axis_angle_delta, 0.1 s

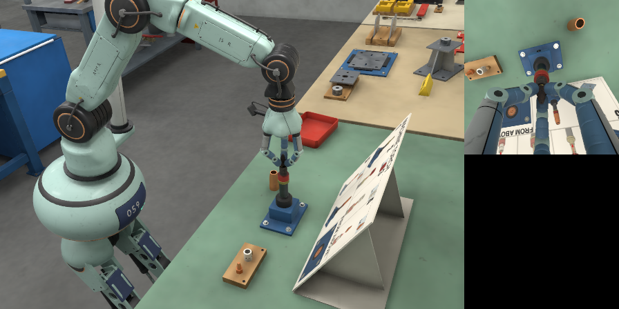R 530 51 188, 0 0 -100, 75 66 0, 10, tips 0 -13 145, 11 6 145, -10 7 145. Base. Camera 802 -795 803, -36 75 -55, 92 38 -9

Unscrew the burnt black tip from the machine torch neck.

position: -0.1 -0.1 0.2; rotation: 0.00 0.00 1.00 27.3; gripper: 0.0; thumb: 0.0 1.2 -0.7; index: -1.6 -1.0 -1.1; middle: 1.4 -1.0 -1.0
base: 0.0 0.0 0.0
